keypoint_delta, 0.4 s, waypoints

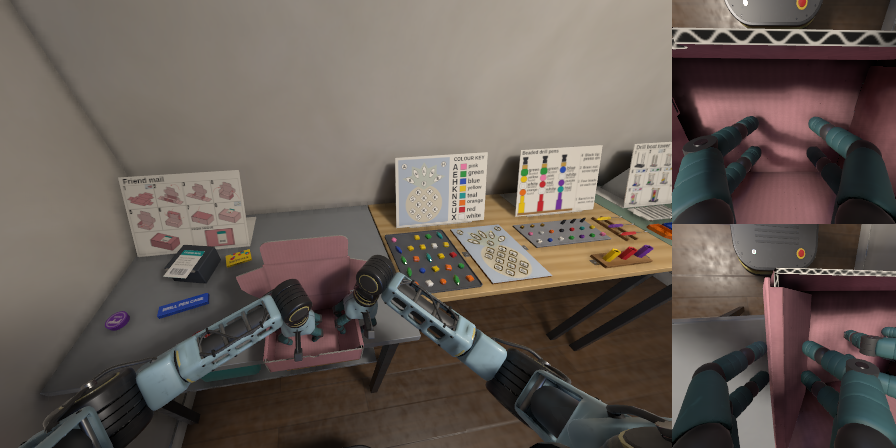R 43 619 293, -20 98 -2, -97 -20 -13, 35, tips 18 -25 130, 19 26 130, -19 26 130, -19 -24 130. L -96 645 278, -2 99 13, -99 0 -14, 51, tips 18 33 131, 19 -34 131, -19 -33 131, -19 34 131. Base. Camera 1445, 0 65 76, 100 0 0

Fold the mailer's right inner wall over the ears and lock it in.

R496502501495496499529507503t500508499i500488498m500488498r500511498 L500513498499500504499500504t500496500i500496501m500500500r500500500 B500500500
